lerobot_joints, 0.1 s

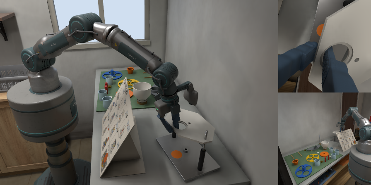R joints 38 57 60 8 52 35, 652 -446 178, 21 -3 -98, 95 23 20, 14. Torso joints 243. Base. Camera 412 -1104 733, 12 86 -49, 99 -14 -1
{"j1.pos": 37.6, "j2.pos": 56.9, "j3.pos": 60.0, "j4.pos": 7.6, "j5.pos": 52.4, "j6.pos": 35.0, "grip.pos": 16, "t1.pos": 243.4, "forward.pos": 0.0, "left.pos": 0.0, "turn_left.pos": 0.0}

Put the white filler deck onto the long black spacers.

{"j1.pos": 38.6, "j2.pos": 56.3, "j3.pos": 62.1, "j4.pos": 11.6, "j5.pos": 49.9, "j6.pos": 31.7, "grip.pos": 0, "t1.pos": 243.5, "forward.pos": 0.0, "left.pos": 0.0, "turn_left.pos": 0.0}
